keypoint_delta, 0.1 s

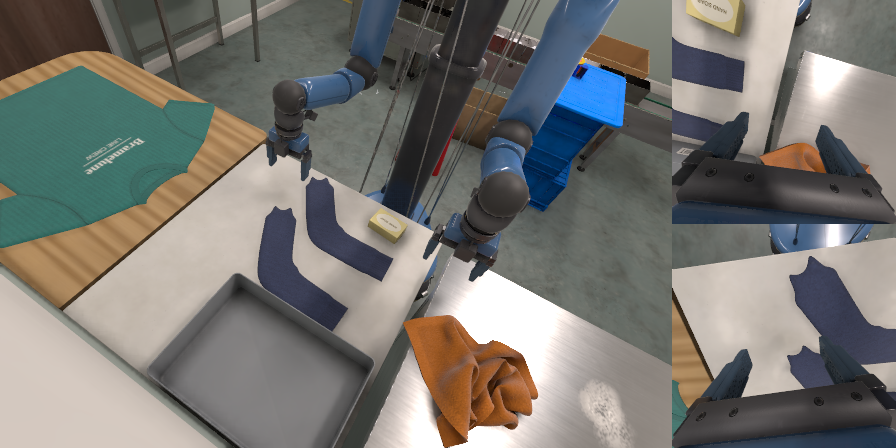R -54 691 700, 0 100 0, 89 0 -46, 94. L 319 612 373, 0 100 0, 89 0 -46, 94. Base. Camera 800, 9 80 59, 99 -11 0

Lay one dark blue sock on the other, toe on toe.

R499501500500499500500499500 L499500500500500500500501500 B530471491
